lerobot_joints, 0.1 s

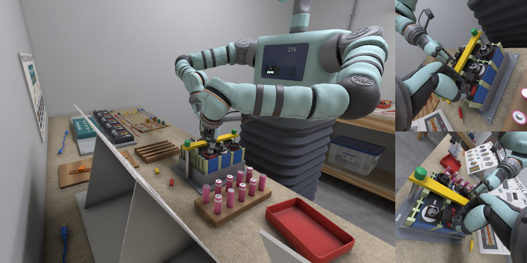R joints 65 51 -75 111 81 -53 25, 417 -53 123, -1 -2 -100, 41 91 -2, 11, tips 13 22 104, 13 56 105, 5 36 59. L joints 62 32 -55 73 128 -93 -44, 470 55 123, 0 0 -100, 41 91 0, 8, tips 12 -25 104, 15 -55 105, 5 -37 56. Torso joints 353. Base. Camera 822 482 378, -54 -77 -34, -82 57 2
{"right_j1.pos": 65.2, "right_j2.pos": 50.6, "right_j3.pos": -75.2, "right_j4.pos": 110.9, "right_j5.pos": 80.9, "right_j6.pos": -52.7, "right_j7.pos": 25.2, "right_grip.pos": 14, "right_thumb_x.pos": 12.6, "right_thumb_y.pos": 22.5, "right_thumb_z.pos": 104.5, "right_index_x.pos": 12.6, "right_index_y.pos": 56.4, "right_index_z.pos": 105.4, "right_middle_x.pos": 5.1, "right_middle_y.pos": 36.5, "right_middle_z.pos": 59.3, "left_j1.pos": 61.6, "left_j2.pos": 32.1, "left_j3.pos": -55.0, "left_j4.pos": 72.8, "left_j5.pos": 128.1, "left_j6.pos": -93.0, "left_j7.pos": -43.6, "left_grip.pos": 10, "left_thumb_x.pos": 12.0, "left_thumb_y.pos": -25.5, "left_thumb_z.pos": 104.0, "left_index_x.pos": 14.8, "left_index_y.pos": -55.4, "left_index_z.pos": 105.1, "left_middle_x.pos": 4.9, "left_middle_y.pos": -36.5, "left_middle_z.pos": 56.5, "t1.pos": 352.7, "forward.pos": 0.0, "left.pos": 0.0, "turn_left.pos": 0.0}

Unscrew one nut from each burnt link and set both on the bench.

{"right_j1.pos": 61.6, "right_j2.pos": 47.9, "right_j3.pos": -72.6, "right_j4.pos": 118.1, "right_j5.pos": 61.6, "right_j6.pos": -70.5, "right_j7.pos": 70.5, "right_grip.pos": 5, "right_thumb_x.pos": 12.6, "right_thumb_y.pos": 28.4, "right_thumb_z.pos": 104.5, "right_index_x.pos": 12.6, "right_index_y.pos": 51.4, "right_index_z.pos": 105.4, "right_middle_x.pos": 5.1, "right_middle_y.pos": 36.2, "right_middle_z.pos": 62.5, "left_j1.pos": 68.2, "left_j2.pos": 24.0, "left_j3.pos": -57.7, "left_j4.pos": 57.5, "left_j5.pos": 141.7, "left_j6.pos": -115.3, "left_j7.pos": -60.1, "left_grip.pos": 3, "left_thumb_x.pos": 13.0, "left_thumb_y.pos": -28.8, "left_thumb_z.pos": 104.0, "left_index_x.pos": 13.8, "left_index_y.pos": -49.4, "left_index_z.pos": 105.1, "left_middle_x.pos": 4.9, "left_middle_y.pos": -36.6, "left_middle_z.pos": 62.4, "t1.pos": 351.1, "forward.pos": 0.0, "left.pos": -0.2, "turn_left.pos": 0.0}
